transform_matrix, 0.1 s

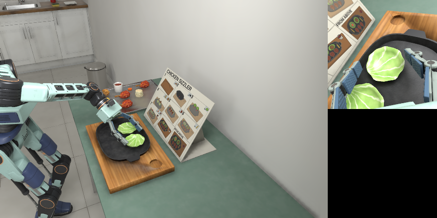R 614 -195 69, 66 -42 -62, -54 -84 0, 103. Base. Camera 697 -1158 807, 6 85 -53, 100 -7 -1
matrix: 0.523 -0.539 0.660 0.614 -0.339 -0.842 -0.419 -0.195 0.782 -0.005 -0.624 0.069; gripper: 0.103
base: 0.000 0.000 0.000

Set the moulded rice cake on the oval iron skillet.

matrix: 0.532 -0.517 0.671 0.607 -0.326 -0.856 -0.401 -0.166 0.782 -0.005 -0.624 0.091
